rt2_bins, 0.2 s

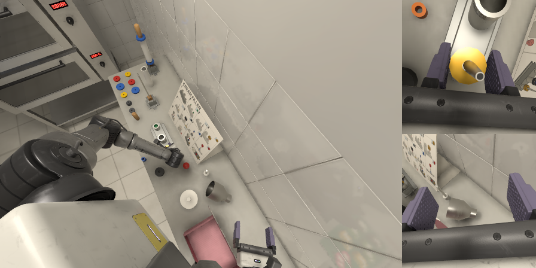R 250 -155 394, 77 54 -35, 57 -82 0, 94. L 242 364 105, 6 65 -76, 100 -10 0, 46. Base. Head 45 69. Camera 200 39 1010, 26 26 -93, 71 -71 0

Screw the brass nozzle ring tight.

0 128 128 128 128 128 128 0 129 127 128 128 128 39 143 128 128 128 128 128
